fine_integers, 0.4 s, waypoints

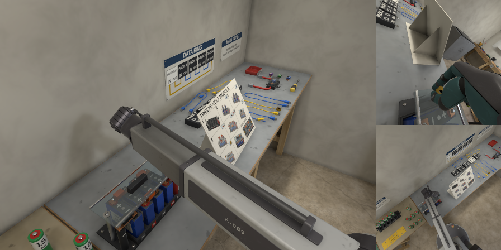R 645 -247 150, 0 -1 -100, -66 -75 1, 9, tips 18 35 120, 23 51 120, 7 68 124, -8 29 64, -17 31 56. Base. Camera 177 283 762, 46 -70 -55, -83 -55 0
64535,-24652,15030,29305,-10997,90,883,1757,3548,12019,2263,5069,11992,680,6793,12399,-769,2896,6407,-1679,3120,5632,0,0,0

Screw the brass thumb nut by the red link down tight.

64008,-24449,15088,28512,-13139,32,42,1547,3502,12048,2342,5672,12174,581,5960,12177,-869,2946,6507,-1629,3120,6032,0,-4,-1
